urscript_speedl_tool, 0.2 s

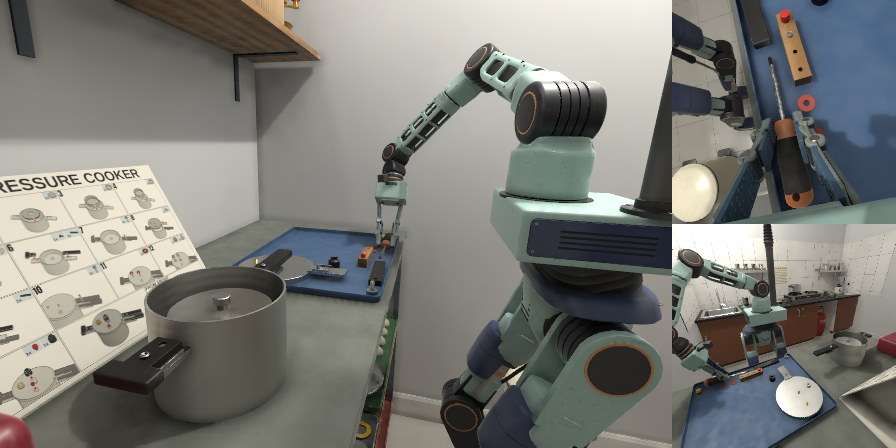R 157 287 1019, -13 87 -48, -96 0 27, 26. Base. Camera 1124, 0 23 97, 100 -2 0

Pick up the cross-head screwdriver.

speedl(in_tool([0.075, 0.009, -0.084, 0.02, -0.05, -0.09]), a=5)
rq_move(255)
set_base([0.000, 0.000, 0.00])
